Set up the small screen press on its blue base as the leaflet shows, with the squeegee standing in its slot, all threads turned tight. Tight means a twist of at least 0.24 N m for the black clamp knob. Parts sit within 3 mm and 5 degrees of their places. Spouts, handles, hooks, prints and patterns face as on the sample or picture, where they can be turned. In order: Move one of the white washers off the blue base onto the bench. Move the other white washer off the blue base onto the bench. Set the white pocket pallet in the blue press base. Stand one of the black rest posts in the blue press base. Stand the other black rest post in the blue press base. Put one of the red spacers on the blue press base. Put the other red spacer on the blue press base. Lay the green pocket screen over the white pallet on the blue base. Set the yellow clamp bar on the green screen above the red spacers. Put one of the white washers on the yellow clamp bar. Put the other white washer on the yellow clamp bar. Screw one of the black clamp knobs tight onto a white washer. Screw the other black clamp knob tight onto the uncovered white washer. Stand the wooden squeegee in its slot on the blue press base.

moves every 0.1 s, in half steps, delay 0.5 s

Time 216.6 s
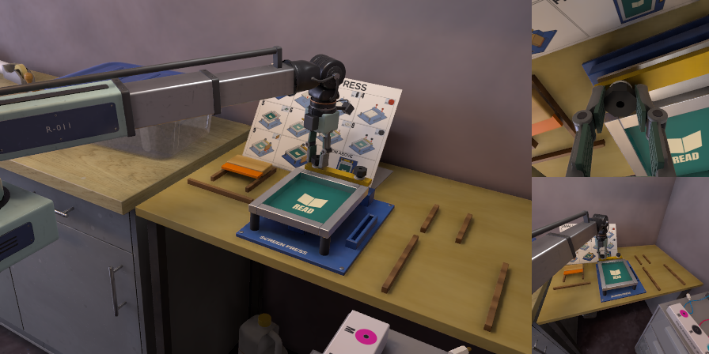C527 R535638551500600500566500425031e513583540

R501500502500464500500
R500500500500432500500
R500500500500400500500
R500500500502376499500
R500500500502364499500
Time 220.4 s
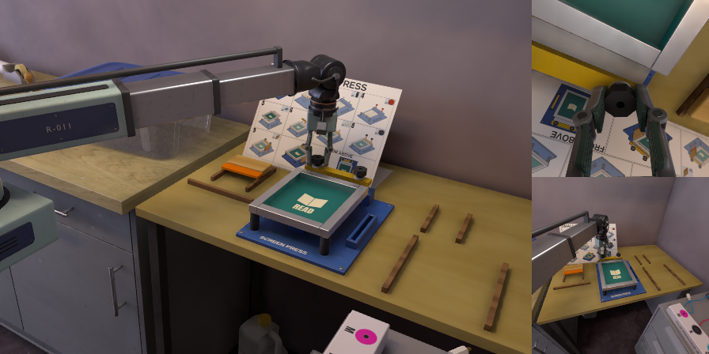C527 R535638551499600500400499508031e514583540

R500500500500570500500
hold
hold
R498500501500504500500
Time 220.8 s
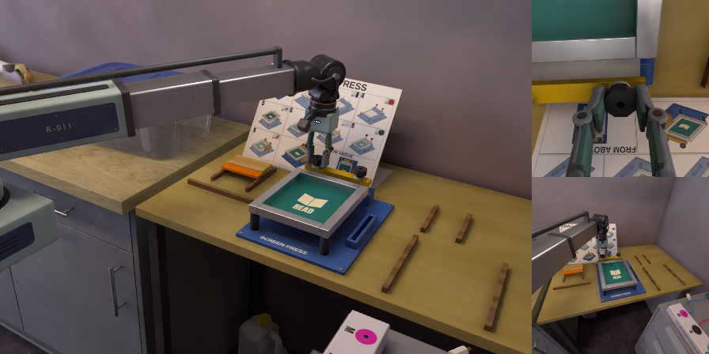C527 R535638551500600500424499565031e513583540

hold
hold
hold
hold
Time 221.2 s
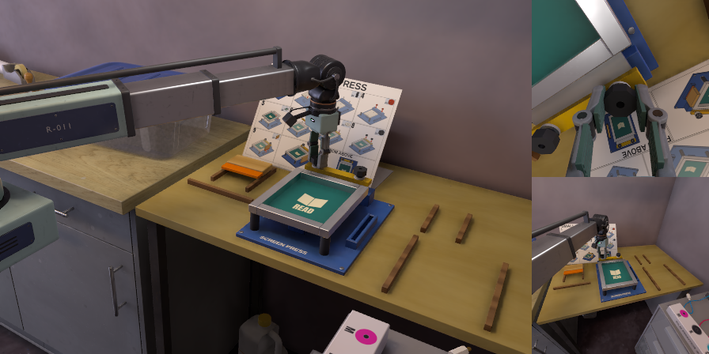C527 R535638551500600501454499589031e513583539

R500500500498540501500
R500500500498578501500
R500500500498610501500
R498500501498622501500
R498500501498628501500
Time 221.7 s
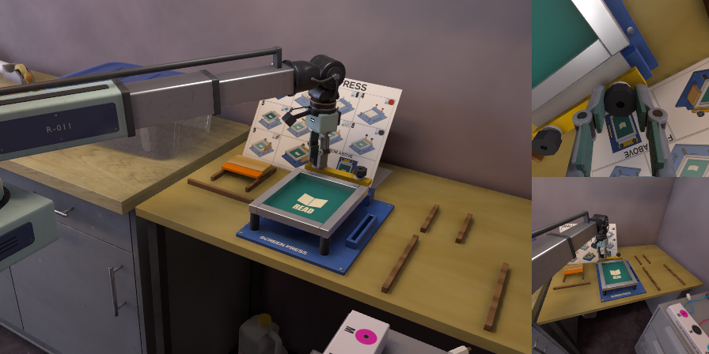C527 R535638551500600501455499589031e513583539

R498500501498624501500
R498500501499594503500
hold
hold
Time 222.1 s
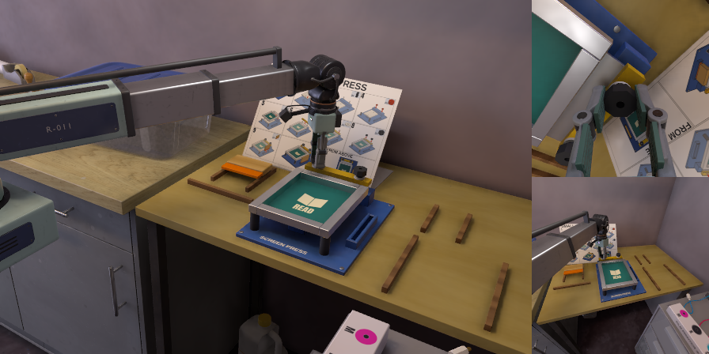C527 R535638551500600500499500600031e513583540

R500500500500514500500
hold
hold
R500500500500508500520
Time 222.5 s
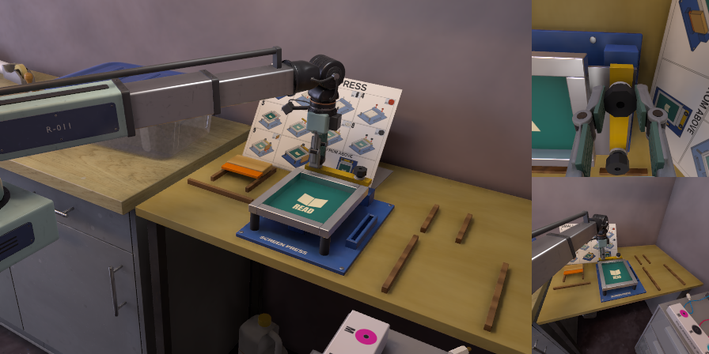C527 R535638551500600500549500587031e513583540

hold
hold
hold
R500500500500502500500
hold
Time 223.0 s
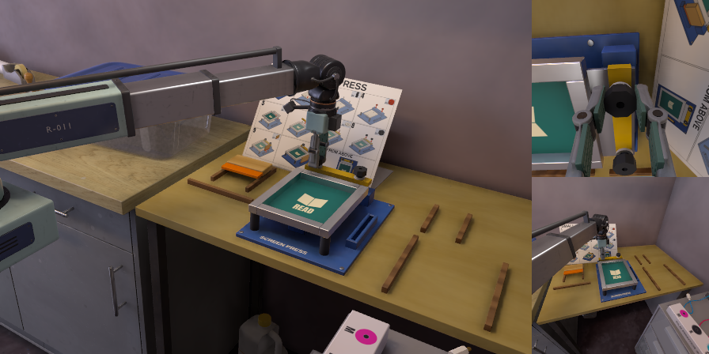C527 R535638551500600500552500586031e513583540

hold
hold
R500492500
R500482500
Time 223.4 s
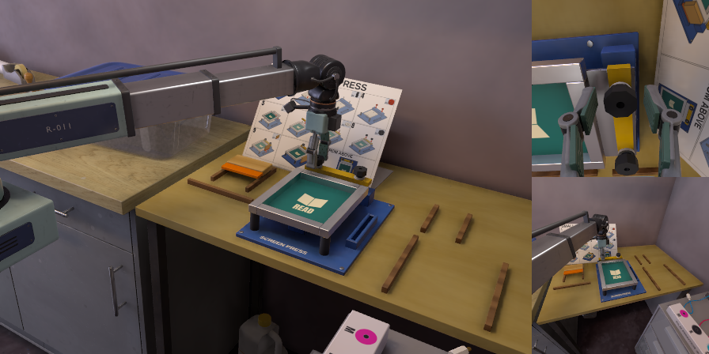C527 R535638551500600500554500584051e513583540

R500466500
R500456500
R500456500
R500462500
R500476500
hold
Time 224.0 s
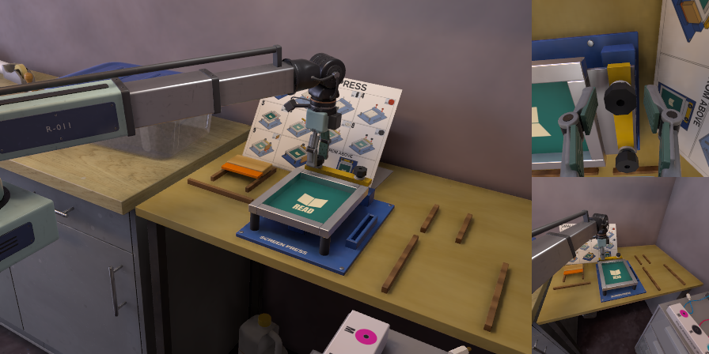C527 R535636551500600500554500584051e513581540

hold
hold
hold
hold
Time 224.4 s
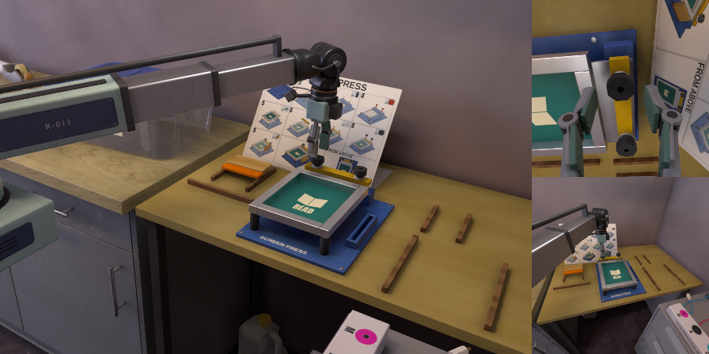C527 R535630551500600500554500584051e513576540

B500492500
B500477500
B500461500
B500449500
B500443500
B500443500
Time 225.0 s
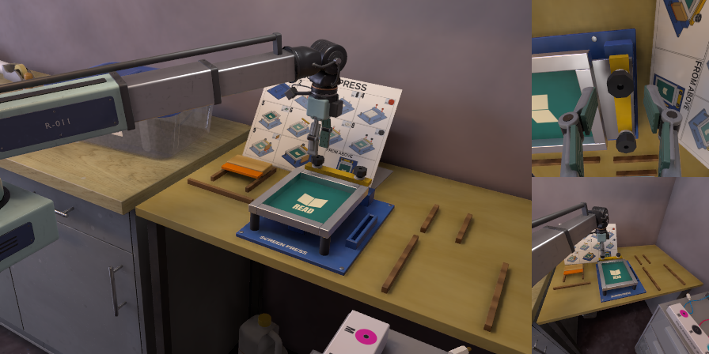C527 R535629551500600500554500584051e513575540

B500449500
B500460500
B500476500
hold
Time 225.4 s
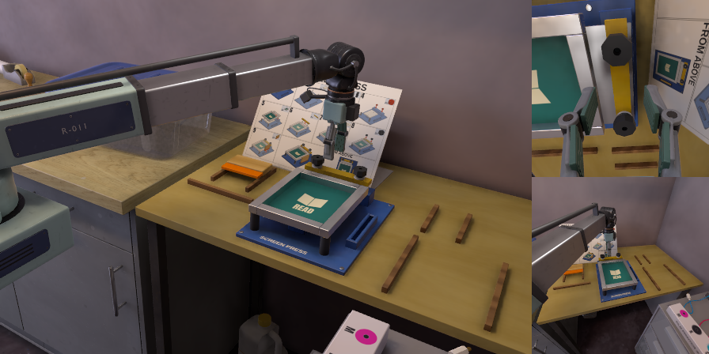C527 R550629543500600500554500584051e530575530

hold
hold
hold
hold
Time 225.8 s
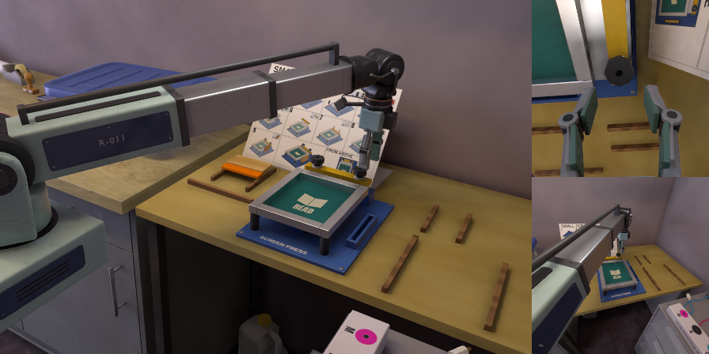C527 R566629533500600500554500584051e544575522

hold
R491500504497490499518
R479500511497474497500
R454500526491448495500
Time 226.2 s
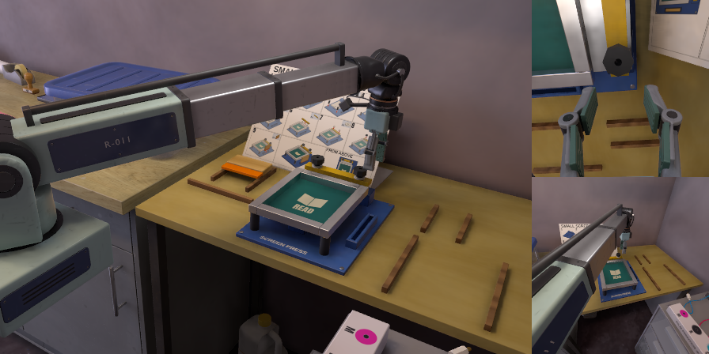C527 R567629532500600500554500584051e545575521

R433498537486424493500
R414498547481402491500
R402498555476388490500
R396498557473378492500
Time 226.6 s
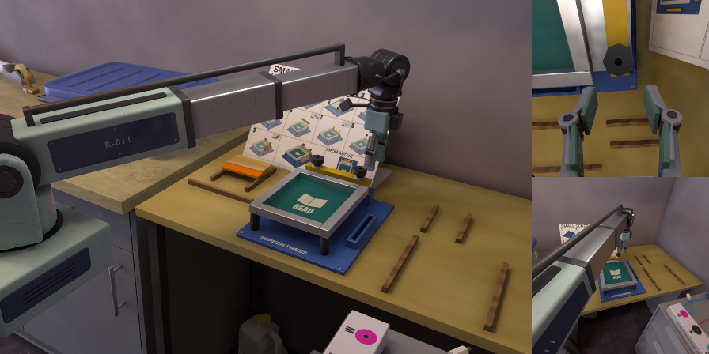C527 R567629533500600500552500585051e545575521

R394498558470376495500
R394498558466374497500
R394498558465376500500
R394498558461376501500
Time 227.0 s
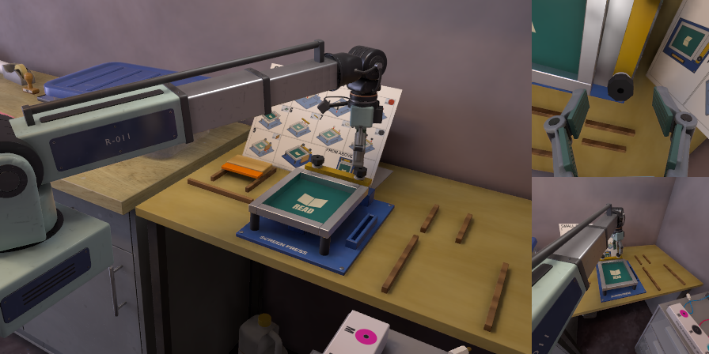C527 R557629538505600493514506599069e535575528

R394500558458378503500
R394502558454378504500
R394504558452380505500
R396508557449380508500
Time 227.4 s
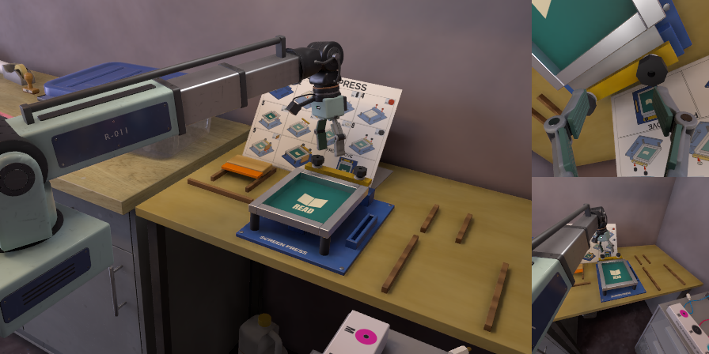C527 R540629547516597484451522584069e514576539

R396514557447382509500
R396526557444384511500
R399534558441386510500
R403540554441392510500
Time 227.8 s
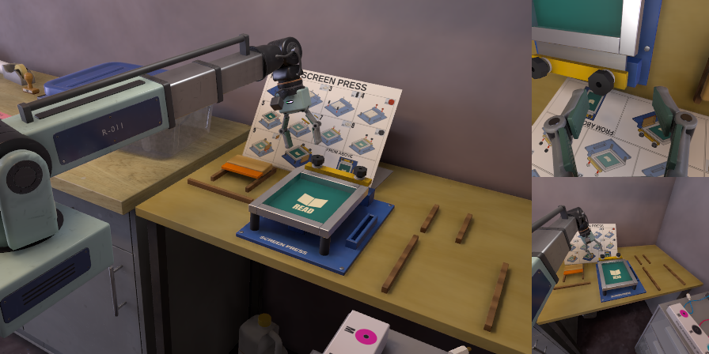C527 R522629558530592476409535521069e488579552

R414542549444404511500
R431536538454424509500
R451526527466446508500
R472516516480468504500
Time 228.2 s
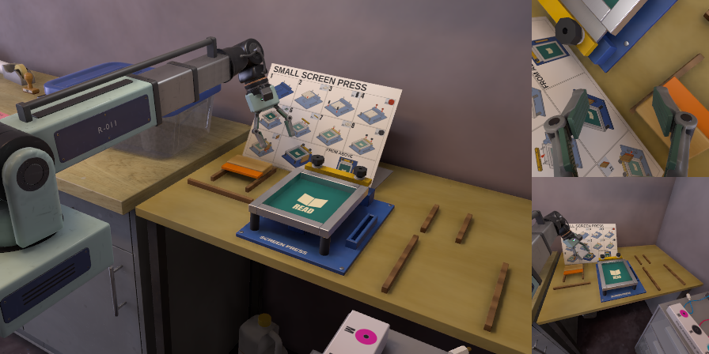C527 R505632567542586473416526453069e468584561

hold
hold
hold
hold
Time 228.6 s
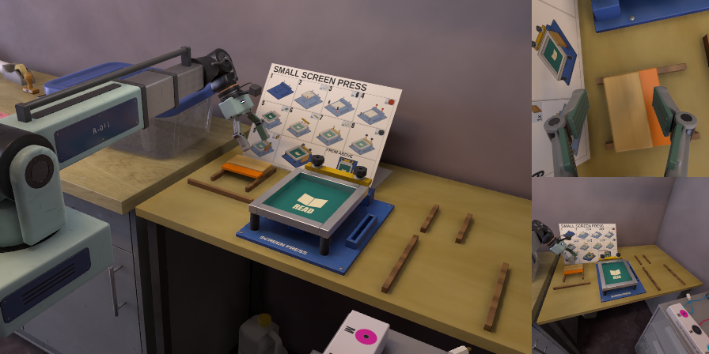C527 R493638574551581471446505416069e453592567

R500508500
R500518500
R502536499
R502548499
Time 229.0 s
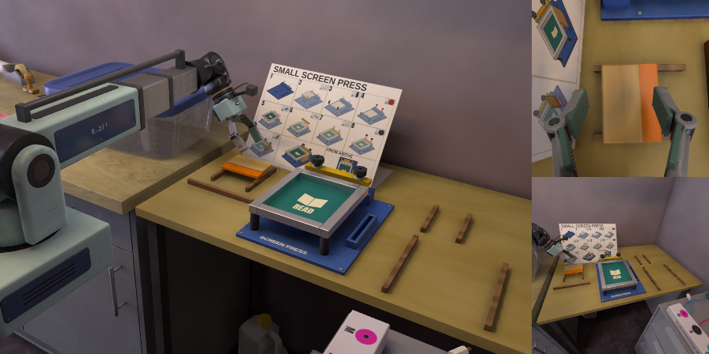C527 R492639575552580471452500412069e451593568

R502550499
R502546499
R500538500
R500530500
hold
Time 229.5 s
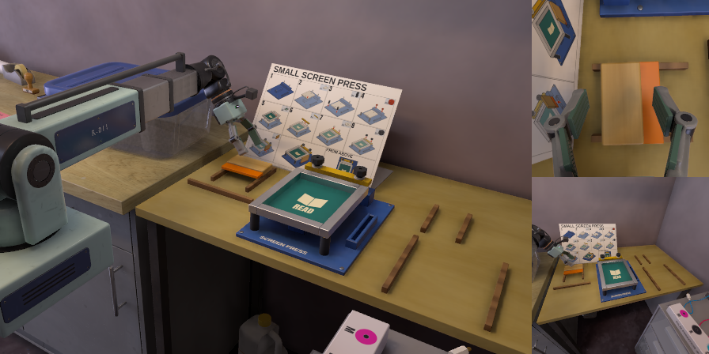C527 R492643575552580471452500412069e451597568

R500510500
hold
R500502500500500500460
R500500500500500500460
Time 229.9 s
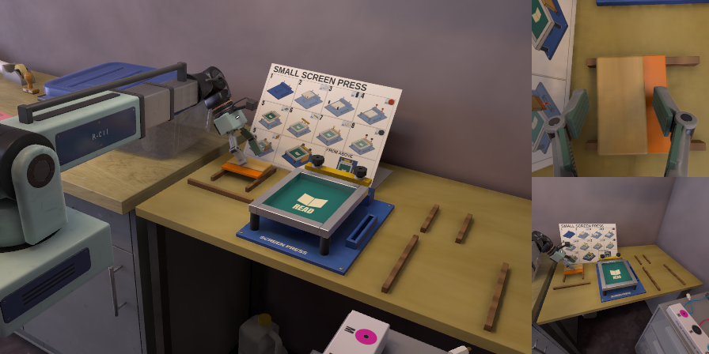C527 R492650574552580471452501413069e451602568

R500500500500500500460
R500502500500500500460
R502504499500500500490
R502504499500500500490
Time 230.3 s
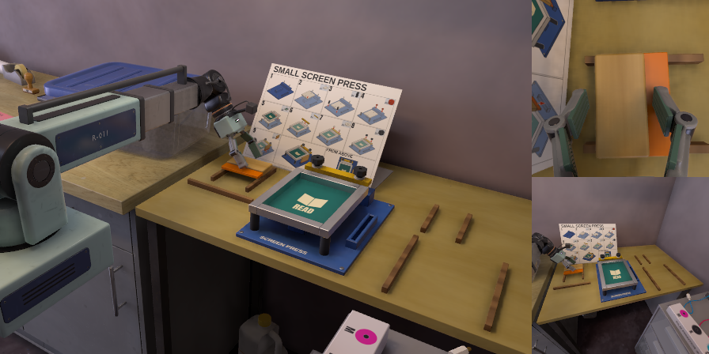C527 R492651574552580471452500413069e451603568

R502504499502500499490
hold
hold
hold
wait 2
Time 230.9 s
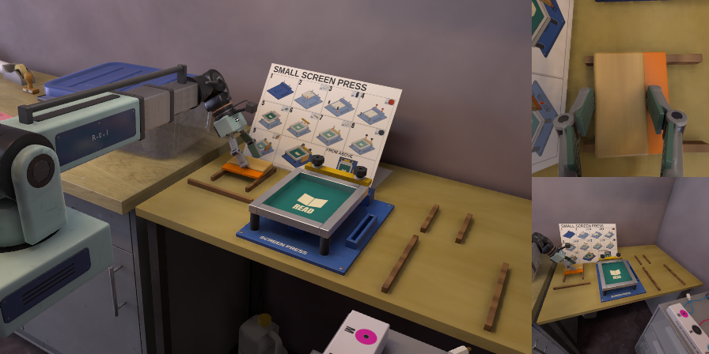C527 R492650574552580471452500412057e451603568

R502490499
R504474498502502499500
R509442490515518500500
R517414478531538502500
R528398464549562503500
R539396453561580505500
R543410447561594507500
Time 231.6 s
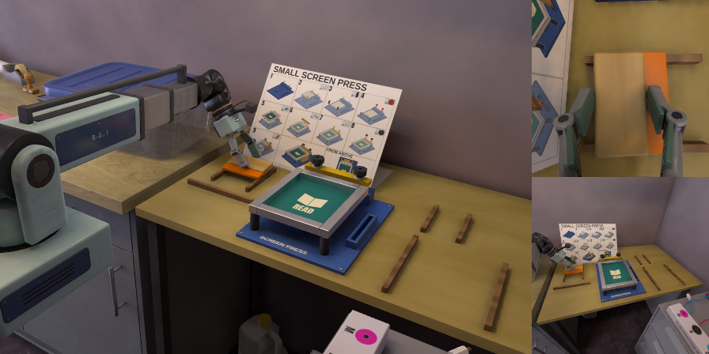C527 R492650574553580472452501413057e451602568

R544430445561602511500
R546454444556606515500
R548472443553608519500
R548484443548610521500
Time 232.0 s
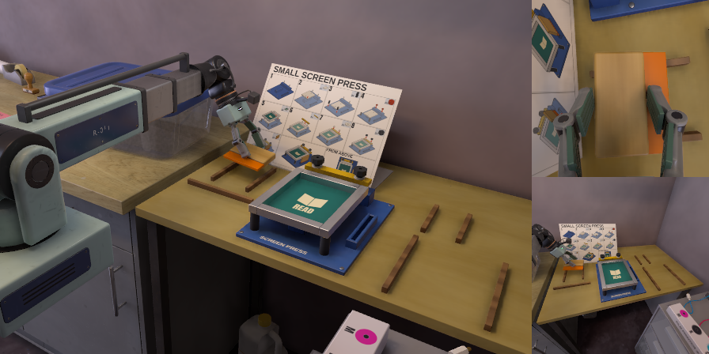C527 R495638571546585476434514426057e458587561

R548492443543610525500
R548496443538610527500
R548500443535610531500
R549500442529612533500
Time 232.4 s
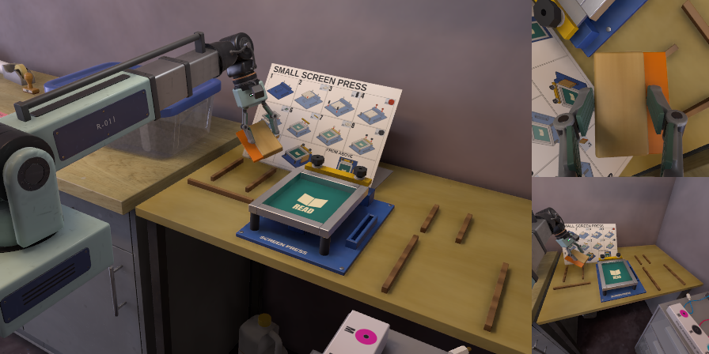C527 R502627562529594485406526478057e472575549

R549500442526612537500
R549498442522612541500
R549498442521610543500
R548498443518610547500
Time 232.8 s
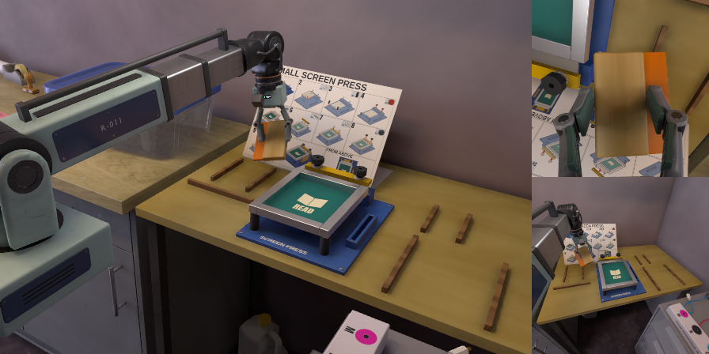C527 R509625553510599496409511540057e488573536

R548498443514608548500
R550498444512606554500
R549498442509604557500
R551498441508600560500
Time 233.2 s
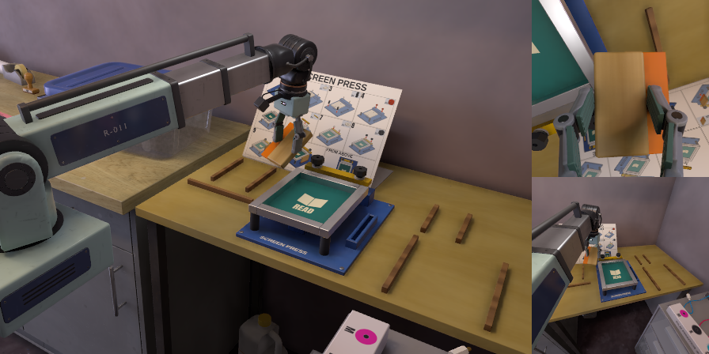C527 R517626544492599510449487585057e503573522

R551498441506598565500
R551496441505594568500
R551496441503592573500
R551496441502588577500
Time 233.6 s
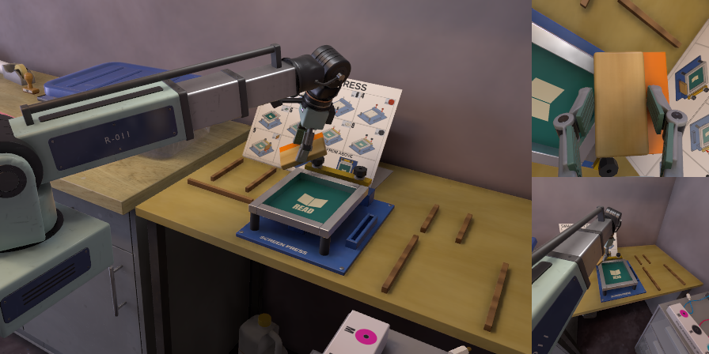C527 R525625536477593528510474596057e517576506

R551496441501584580500
R553496441501578584500
R553498441500574587500
R553496441500568591500
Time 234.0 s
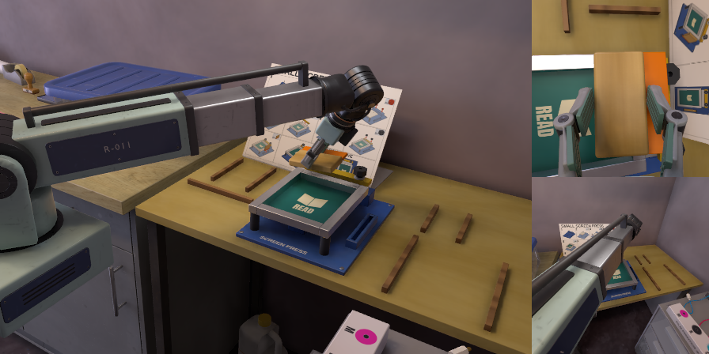C527 R532625528467583544559481579057e527580493

R555498440501562595500
R554502438500554598500
R554510438501550600500
R554522438502544601500
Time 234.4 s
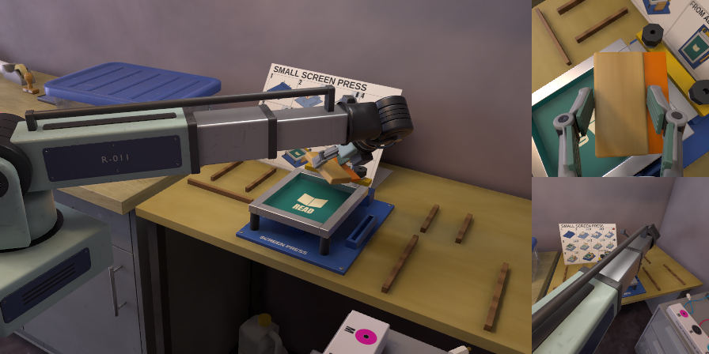C527 R541624517459564565590519538057e541590473

R553536441502540603500
R550552444504534601500
R544562449503526594500
R535558459502518575500
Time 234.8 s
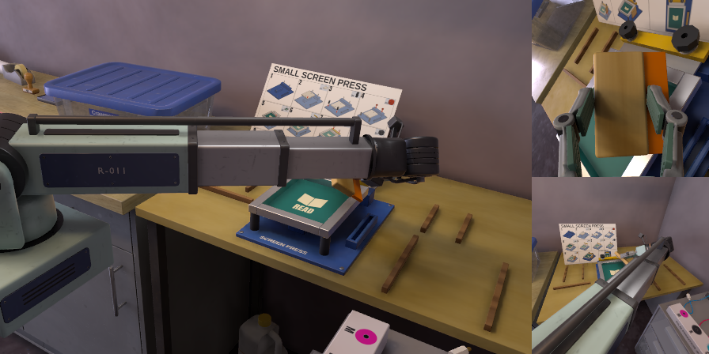C527 R549624508456542580577563509057e550601458

R524546470502510556500
R515526483
R508512492500502515500
hold
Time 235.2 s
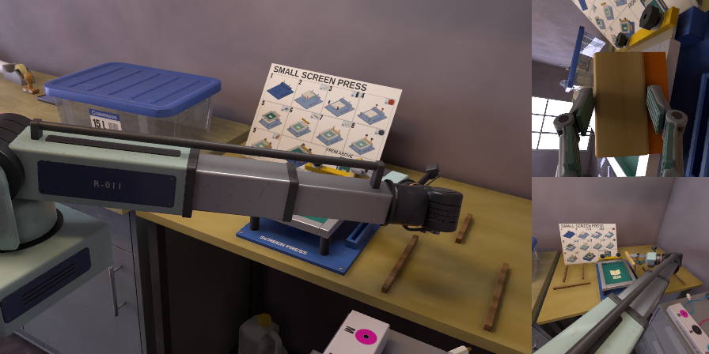C527 R557630499459516589533594498057e557620446

R500502500
hold
hold
R501502502
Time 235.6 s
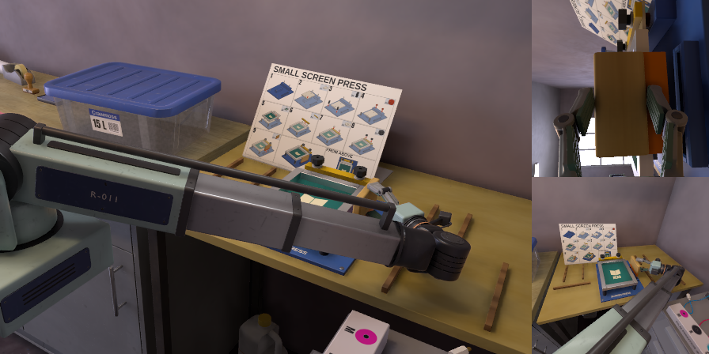C527 R561637494461503592504600498057e559630442

R501506502498498496500
R499512503
R499518503498496494500
R499522503498498496500
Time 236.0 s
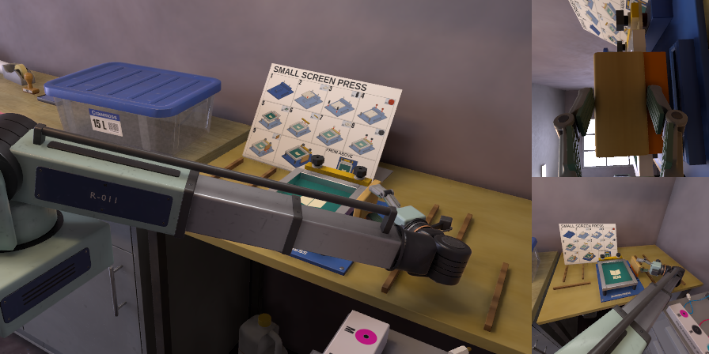C527 R561637494461503592502600498057e559630442

R501524502
R500522500
R500518500
hold
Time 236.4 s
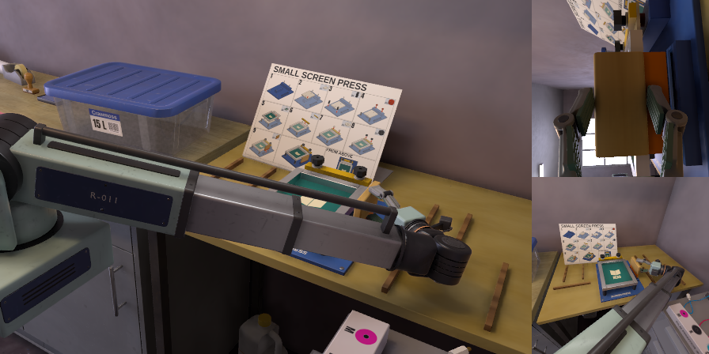C527 R561639494460504592504600497057e559631442

R500506500
hold
hold
hold
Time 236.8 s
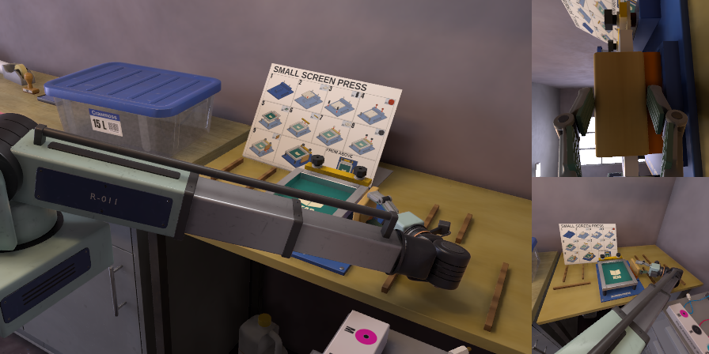C527 R561643494460505591505600496057e560634442

R500500500500500500510
R500498500500500500505
hold
R500500500
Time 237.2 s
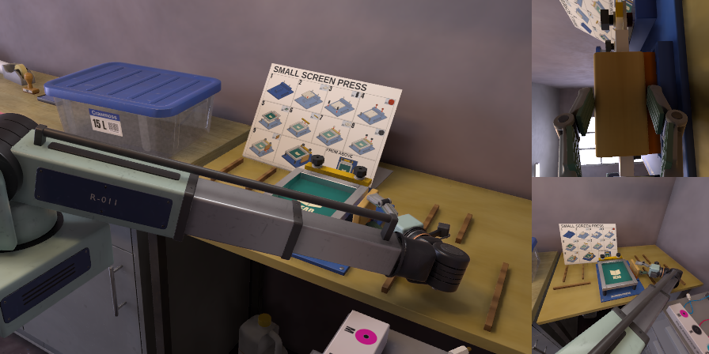C527 R561643494460505591505600496057e560634442

hold
R505502496
R510502493
R519498488
R526494485499500498500
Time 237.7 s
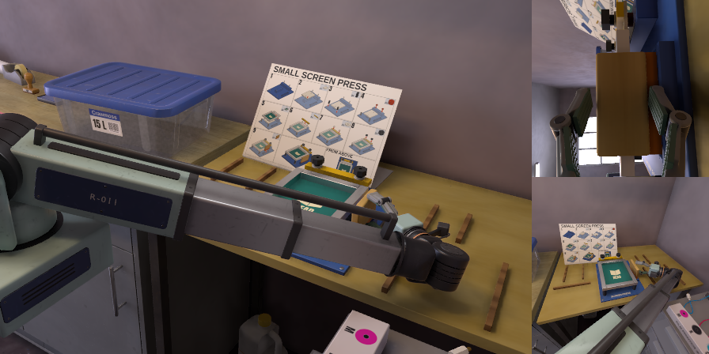C527 R561643494460505591505600497062e560634442

R526484485491504489500
R517474489482506477500
R505466496468510461500
R493462503461510449500
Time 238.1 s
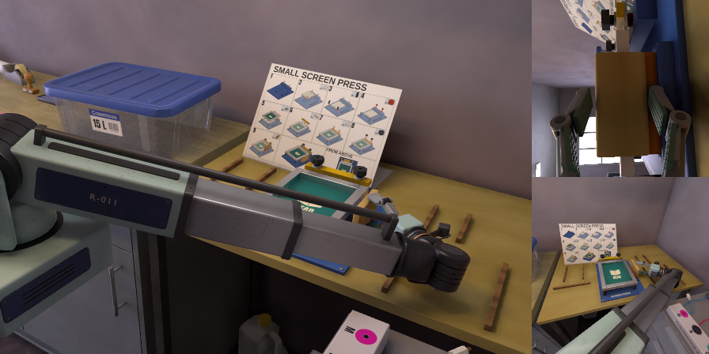C527 R562643494460505591505600497062e561634442

R486458508455510441500
R482458510454508437500
R481456510455504434500
R481456510454502433500
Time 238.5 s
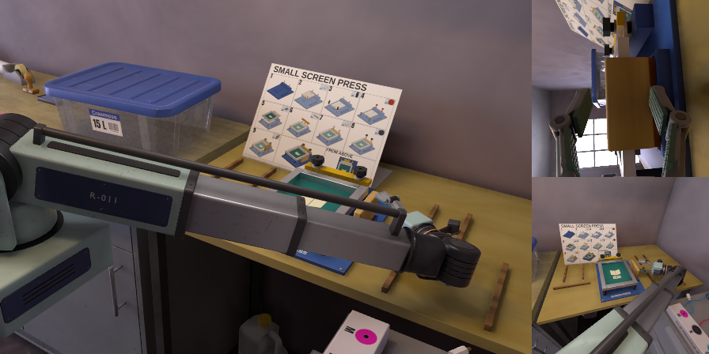C527 R566641492462513592512599491062e563630440

R482456510454498433500
R482456510453494431500
R482454510453490431500
R482454508452488429500
